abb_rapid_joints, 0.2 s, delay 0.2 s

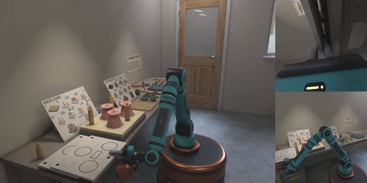R joints -64 27 108 -100 80 46, 603 612 32, 98 -20 0, 0 0 -100, 20. Base. Camera 444 1537 648, 1 -96 -27, -100 0 -3
MoveAbsJ [-63.7,26.8,107.9,-100.3,79.8,45.9], vmax, fine, tool0;
g_MoveTo 20.0;
Set_base [0.0,0.0,0.0];

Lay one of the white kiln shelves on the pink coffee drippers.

MoveAbsJ [-60.7,27.6,106.5,-102.4,77.5,45.6], vmax, fine, tool0;
Set_base [0.0,-0.1,0.0];
